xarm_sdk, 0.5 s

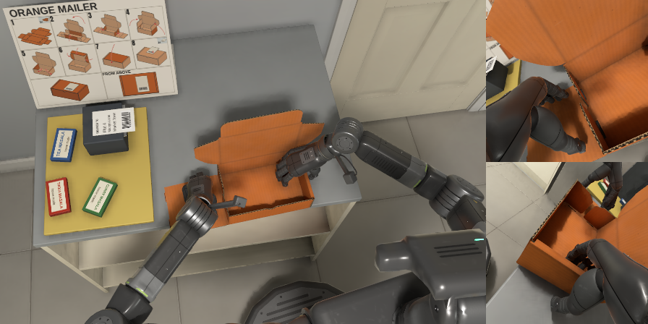R 441 -33 818, 0 0 -100, 8 100 0, 62, tips 15 8 124, 21 84 126, 4 86 126, -13 86 122, -28 88 109. L 446 217 838, -1 -17 -99, -100 8 0, 82, tips 15 1 125, 20 -95 127, 4 -97 126, -13 -100 121, -28 -98 105. Base. Camera 7 297 2048, 39 -15 -91, -30 -95 2
right.set_servo_cartesian([440.6, -32.7, 818.0, -179.7, 0.3, 175.1])
right.set_gripper_position(548)
right.move_thumb(15.3, 8.2, 124.2)
right.move_index(20.7, 84.2, 126.1)
right.move_middle(4.0, 86.0, 125.6)
right.move_ring(-12.7, 85.9, 121.7)
right.move_little(-27.8, 88.1, 109.3)
left.set_servo_cartesian([445.8, 217.1, 838.2, 179.9, -9.7, -94.4])
left.set_gripper_position(724)
left.move_thumb(14.7, 0.6, 125.3)
left.move_index(20.4, -94.9, 127.3)
left.move_middle(3.8, -97.4, 125.8)
left.move_ring(-13.0, -100.2, 121.2)
left.move_little(-27.5, -98.4, 105.4)
base.move(0.0, 0.0, 0.0)

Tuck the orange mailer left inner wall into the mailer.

right.set_servo_cartesian([438.1, -34.9, 800.3, -177.0, -0.1, 175.0])
right.set_gripper_position(619)
right.move_thumb(15.3, 8.0, 124.2)
right.move_index(21.7, 97.8, 124.6)
right.move_middle(3.0, 88.2, 126.6)
right.move_ring(-12.7, 86.4, 122.0)
left.set_servo_cartesian([447.1, 220.1, 838.0, 179.7, -9.8, -94.3])
left.set_gripper_position(794)
left.move_thumb(14.8, 5.6, 124.6)
left.move_index(21.4, -102.3, 125.2)
left.move_middle(3.8, -98.9, 125.7)
left.move_ring(-13.0, -100.0, 121.2)
left.move_little(-27.8, -100.2, 104.9)
base.move(0.0, 0.2, 0.0)
